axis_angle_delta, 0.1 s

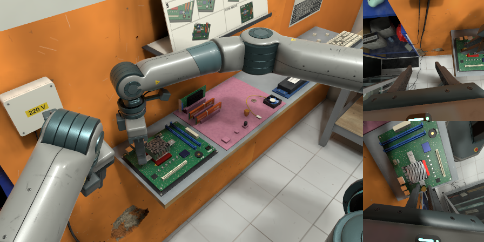R 619 203 907, 0 0 -100, -87 50 0, 25. L 539 412 1009, 37 2 -93, 8 -100 1, 79. Base. Camera 122 486 1533, 56 -50 -66, -68 -73 -2

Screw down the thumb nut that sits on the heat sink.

right position: 0.0 0.0 0.0; rotation: -0.01 0.00 -1.00 5.6
left position: 0.0 0.0 0.0
base: 0.0 0.0 0.0
